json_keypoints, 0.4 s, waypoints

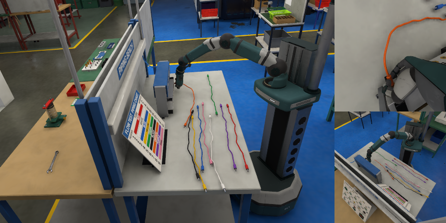R 498 -571 55, 15 -79 -59, 17 61 -77, 1, tips 20 35 106, 18 58 107, 6 45 63. Base. Camera 1118 1064 964, -25 -79 -55, -93 36 -9
{"arm": {"points": [480.0, -476.0, 126.4, 496.3, -577.2, 63.2, 499.9, -564.2, 46.9], "thumb": [20.2, 35.2, 105.8], "index": [18.4, 58.0, 107.5], "middle": [6.5, 44.8, 63.2]}, "base": [0.0, 0.0, 0.000]}

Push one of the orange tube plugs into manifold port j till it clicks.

{"arm": {"points": [490.1, -481.3, 128.5, 507.1, -582.4, 65.3, 510.4, -570.1, 49.8], "thumb": [20.4, 53.2, 93.8], "index": [22.4, 39.9, 95.4], "middle": [6.4, 44.5, 63.6]}}
